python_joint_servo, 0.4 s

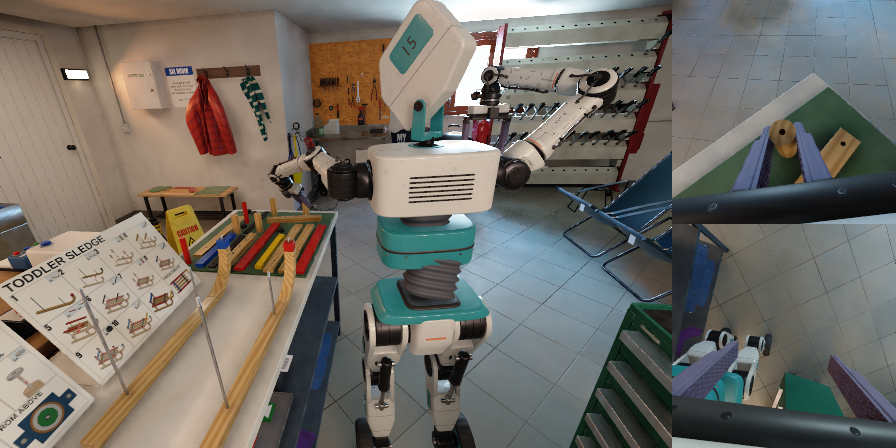R joints -2 131 33 110 -41 97 -143, 320 -300 367, 0 0 -100, 0 -100 0, 128. L joints 93 11 124 41 -77 -74 -102, 685 393 73, 47 -44 -77, -68 -73 0, 30. Torso joints 387. Base. Camera -800 302 602, 92 -4 -40, -6 -100 -4
right.servo_j([-0.039, 2.290, 0.574, 1.923, -0.718, 1.696, -2.498])
right.gripper.move(0.128)
left.servo_j([1.618, 0.183, 2.168, 0.721, -1.348, -1.294, -1.781])
left.gripper.move(0.030)
torso.move(0.387)
base.move(0.000, 0.000, 0.000)

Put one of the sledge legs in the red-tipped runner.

right.servo_j([-0.037, 2.287, 0.573, 1.925, -0.718, 1.697, -2.498])
left.servo_j([1.655, 0.168, 2.147, 0.753, -1.353, -1.319, -1.775])
left.gripper.move(0.000)
